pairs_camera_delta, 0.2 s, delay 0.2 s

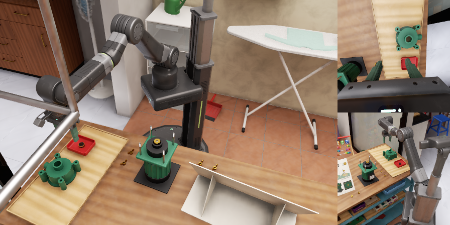R -380 87 1050, -1 74 67, -92 -27 28, 60. Base. Camera 1037, 2 -74 -67

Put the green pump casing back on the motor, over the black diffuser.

position x=-72 y=+46 z=+38 rotation rx=-0.1 ry=-0.2 rz=+0.2 | base forward=+0 left=+0 turn_left=+0.0
